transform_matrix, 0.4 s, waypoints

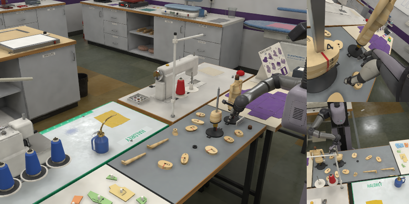R 467 -113 870, 31 8 -95, 24 -97 -1, 47, tips 13 -1 104, 12 79 105, 5 37 62, -8 34 55. Base. Camera -324 1479 1795, 60 -67 -43, -75 -66 0
matrix: 0.920 0.237 0.312 0.467 0.223 -0.971 0.081 -0.113 0.323 -0.005 -0.946 0.870; gripper: 0.047; thumb: 0.013 -0.001 0.104; index: 0.012 0.079 0.105; middle: 0.005 0.037 0.062; ring: -0.008 0.034 0.055
base: 0.000 0.000 0.000

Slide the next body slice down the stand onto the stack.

matrix: 0.846 -0.290 0.447 0.428 -0.257 -0.957 -0.133 -0.136 0.467 -0.002 -0.884 0.829; gripper: 0.046; thumb: 0.012 -0.001 0.104; index: 0.012 0.080 0.105; middle: 0.005 0.036 0.062
